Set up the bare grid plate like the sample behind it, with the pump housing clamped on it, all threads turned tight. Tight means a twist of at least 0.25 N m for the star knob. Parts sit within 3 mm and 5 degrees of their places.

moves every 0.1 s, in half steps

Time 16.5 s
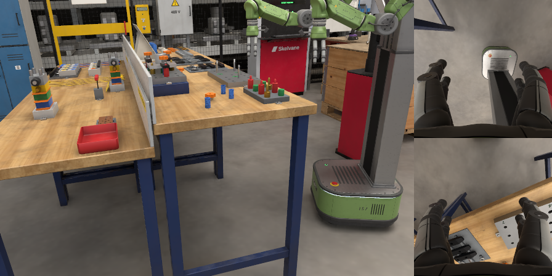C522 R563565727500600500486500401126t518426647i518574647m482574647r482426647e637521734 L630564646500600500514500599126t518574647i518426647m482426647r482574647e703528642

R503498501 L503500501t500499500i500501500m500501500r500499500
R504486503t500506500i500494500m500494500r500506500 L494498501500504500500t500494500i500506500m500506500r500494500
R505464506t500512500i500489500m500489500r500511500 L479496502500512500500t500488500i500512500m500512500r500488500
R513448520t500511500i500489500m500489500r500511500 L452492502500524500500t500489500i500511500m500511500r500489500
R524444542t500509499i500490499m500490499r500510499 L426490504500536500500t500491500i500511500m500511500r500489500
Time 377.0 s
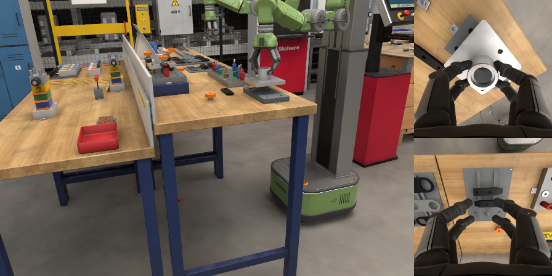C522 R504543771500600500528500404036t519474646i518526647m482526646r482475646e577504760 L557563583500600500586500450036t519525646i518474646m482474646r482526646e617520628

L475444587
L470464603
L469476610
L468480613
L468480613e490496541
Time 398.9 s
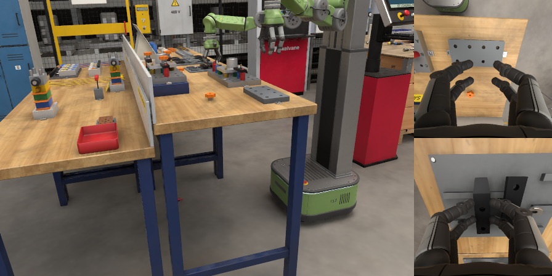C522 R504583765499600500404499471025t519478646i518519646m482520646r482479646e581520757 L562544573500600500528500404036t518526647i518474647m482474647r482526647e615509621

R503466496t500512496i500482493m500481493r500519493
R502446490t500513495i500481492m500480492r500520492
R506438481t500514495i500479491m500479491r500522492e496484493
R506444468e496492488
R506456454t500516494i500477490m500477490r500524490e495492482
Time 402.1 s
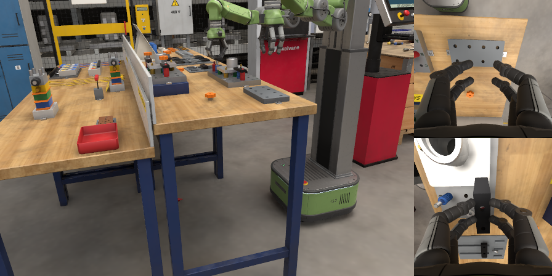C522 R511564694500600500404500472023t519480645i518519646m482519646r482480646e579515728 L562544573500600500528500404036t518526647i518474647m482474647r482526647e616508621

hold
hold
hold
hold
R502496504
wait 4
R501498502501502502500
R501502502
R503504501
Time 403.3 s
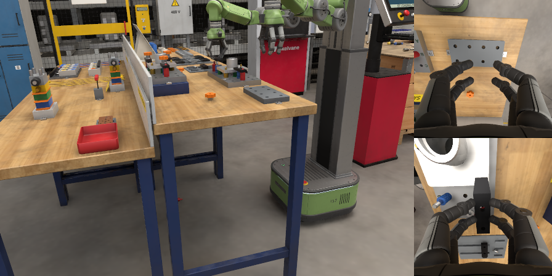C522 R510564694500600501404500473023t519480645i518519646m482519646r482480646e579515728 L562544573500600500528500404036t518526647i518474647m482474647r482526647e616508621

R503504501
R504506503
R504506503
R502506504
R501506502
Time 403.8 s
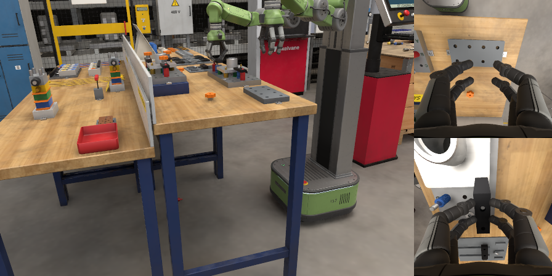C522 R510567694500600501404500473023t519480645i518519646m482519646r482480646e579517728 L562544573500600500528500404036t518526647i518474647m482474647r482526647e616508621

R501508502
R502508504
R504506503
R504506503
R503506501
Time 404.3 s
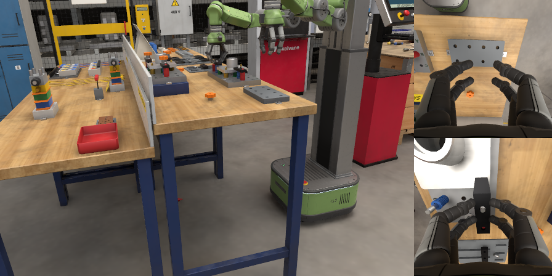C522 R510569694499600501404500473023t519480645i518519646m482519646r482480645e579518728 L562544573500600500528500404036t518526647i518474647m482474647r482526647e616508621

R502510504t500515494i500477490m500477490r500523490
R502508504t500499500i500499500m500499500r500501500
R502504504i500501500m500501500r500499500
R503500501t500499500i500501500m500501500r500499500
Rt500499500i500501500m500501500r500499500
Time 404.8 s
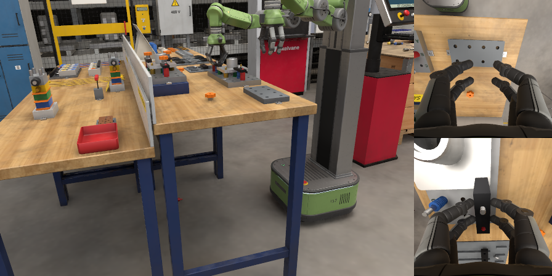C522 R510571694499600501404500473029t519477646i518521646m482521646r482477646e579520728 L562544573500600500528500404036t518526647i518474647m482474647r482526647e616508621

Rt500498500i500502500m500502500r500498500
Rt500497500i500503500m500503500r500497500
R502500504t500498500r500498500
Ri500504500m500504500r500498500
Rt500499500
Ri500503500
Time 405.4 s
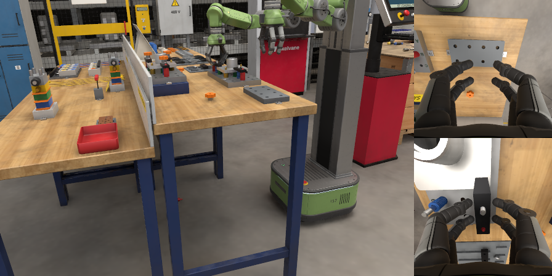C522 R510571694499600501404500473036t519474646i518526646m482526646r482474646e580520728 L562544573500600500528500404036t518526647i518474647m482474647r482526647e616508621

R501486502r500499500
R501462502m500501500
R502440504500496500500
R506430508502490499500
R512442514502472495500
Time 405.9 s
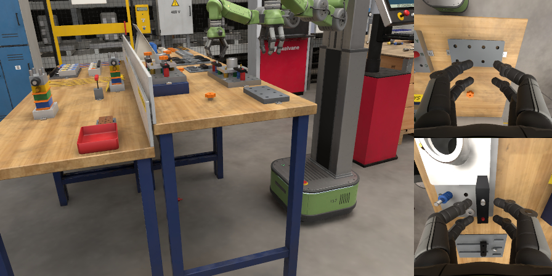C522 R511561694499600501405500470038t519473646i518527646m482527646r482473646e579514728 L562544573500600500528500404036t518526647i518474647m482474647r482526647e616508621

R517470525502446490500
R519490533500430487500e499480512
R519496537499424485500e497488513
R519496537496424484500
R518496540496424484500e495492512
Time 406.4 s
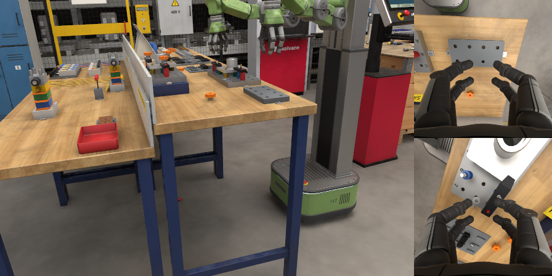C522 R515556702509600503439508421038t519473646i518527646m482527646r482473646e580507731 L562544573500600500528500404036t518526647i518474647m482474647r482526647e616508621

R518496540494424485500e494498510
R516496539492424484500
R513494538492426484500e489484510
R513496538492428484500e489490510
R509498531491440487500
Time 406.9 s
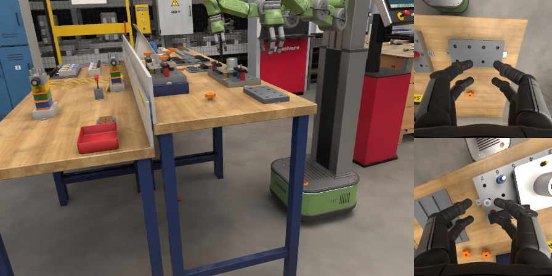C522 R519555712520598506504506400038t519473646i518527646m482527646r482473646e579505734 L562544573500600500528500404036t518526647i518474647m482474647r482526647e616508621

R505498522493460490500
R505500513495478494500e492498502
R502498508497488499500
R503500505500492500500
R502500504500496500500
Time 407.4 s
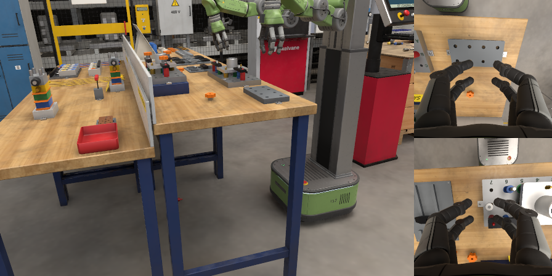C522 R520555716524597507526501404038t519473646i518527646m482527646r482473646e578504735 L562543573500600500528500404036t518526647i518474647m482474647r482526647e616508621

R504500503499498498500
hold
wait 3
Rt500499501r500499501
Rt500493503i500507502m500507502r500493502
Rt500481504i500522504m500522504r500478504
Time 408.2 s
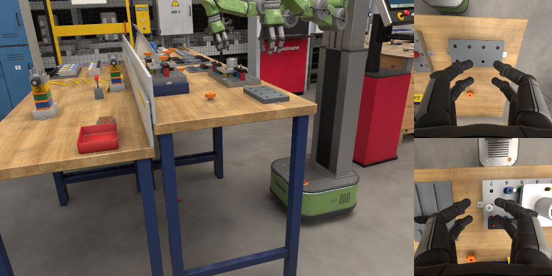C522 R520555716524597507527500404047t519468648i518531648m482531648r482469648e578503735 L562544573500600500528500404036t518526647i518474647m482474647r482526647e616508621

Rt500467502i500536502m500536502r500464501
Rt500464498i500538498m500538498r500462498
Ri500526496m500526496r500474496
Rt500485497
hold
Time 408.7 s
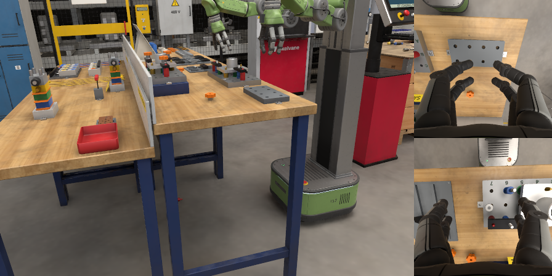C522 R520555716524597507527500404126t519427647i518573647m482573647r482427647e578503735 L562544573500600500528500404036t518526647i518474647m482474647r482526647e616508621

hold
Rt499500500
Rt500505500i500497500m500497500r500503500
Rt500510500i500492500m500492500r500509500
Rt500512500i500488500m500488500r500512500
Rt500510500i500489500m500489500r500511500
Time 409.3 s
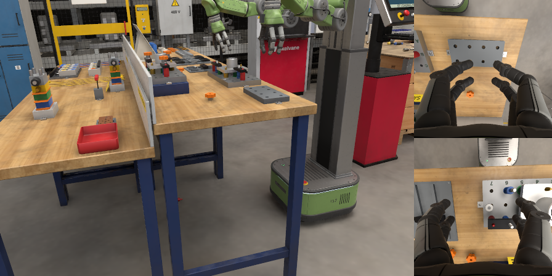C522 R520555716524597507527500404115t518435647i518565647m482565647r482435647e578503735 L562544573500600500528500404036t518526647i518474647m482474647r482526647e616508621

Rt500507500i500489500m500489500r500511500
Rt500505500i500489500m500489500r500511500
Rt500505500i500489500m500489500r500511500
Rt500506500i500489500m500489500r500511499
Rt500507500i500489495m500489495r500511494
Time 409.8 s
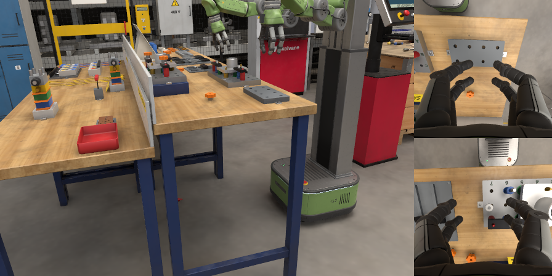C522 R520555716524597507527500404087t518445647i518548647m482548647r482452647e578503735 L562544573500600500528500404036t518526647i518474647m482474647r482526647e616508621

Rt500508499i500489490m500489490r500512489
Rt500509499i500488485m500488485r500513486
Rt500509495i500489488m500489488r500511489
Rt500509491i500490493m500490493r500509494
Rt500509488i500497498m500497498r500502498
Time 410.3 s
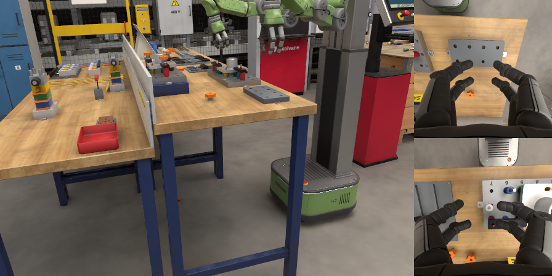C522 R520555716524597507527500404054t518460642i518529631m482529631r482471631e578503735 L562544573500600500528500404036t518526647i518474647m482474647r482526647e616508621

Rt500512489i500497500m500497500r500503500
Rt500510493
Rt500505499i500496499m500496499r500504499
Rt500503501i500486495m500486495r500513495
Rt500499499i500499500m500499500r500499500
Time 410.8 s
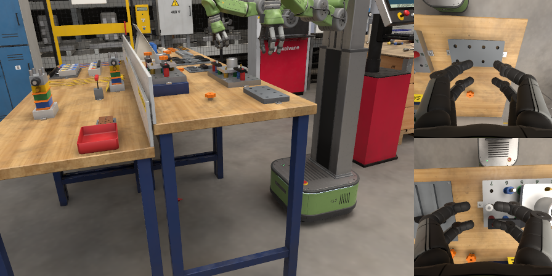C522 R520555716524597507527500404034t518473632i518523629m482522629r482478629e578503735 L562544573500600500528500404036t518526647i518474647m482474647r482526647e616508621

Rt500501498i500503501m500504501
Ri500507502
Rr500497501
Rt500501500
hold
hold
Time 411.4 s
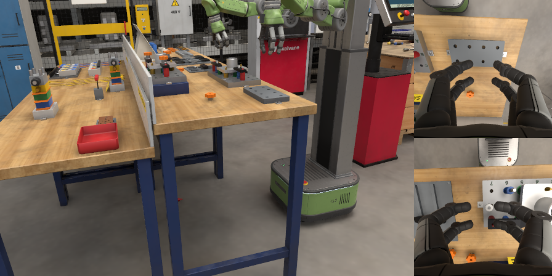C522 R520555716524597507527500404036t518474631i518526630m482526630r482474631e578503735 L562544573500600500528500404036t518526647i518474647m482474647r482526647e616508621

R505516493
R508534485
R511548481
R507552483
R506554490
